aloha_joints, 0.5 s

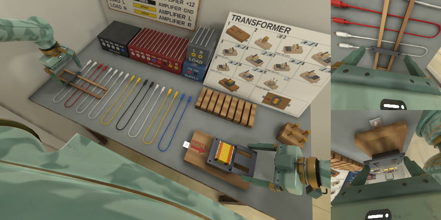R joints 70 69 -102 123 -88 36 113, 329 -162 88, 0 71 -70, -100 0 0, 95. L joints 89 72 -122 56 131 -66 83, 398 650 46, 0 0 -100, -100 5 0, 110. Torso joints 337. Base. Head 25 60. Camera 127 29 576, 46 22 -86, 43 -90 0
[1.556, 1.257, -2.137, 0.975, 2.286, -1.155, 1.442, 1.00, 1.221, 1.201, -1.776, 2.140, -1.536, 0.622, 1.967, 0.87, 0.337, 0.000, 0.000, 0.000, 0.442, 1.039]

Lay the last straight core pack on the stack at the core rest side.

[1.525, 1.243, -2.131, 0.953, 2.301, -1.135, 1.420, 1.00, 1.217, 1.193, -1.777, 2.135, -1.541, 0.617, 1.973, 0.77, 0.337, 0.000, 0.000, 0.000, 0.444, 1.037]
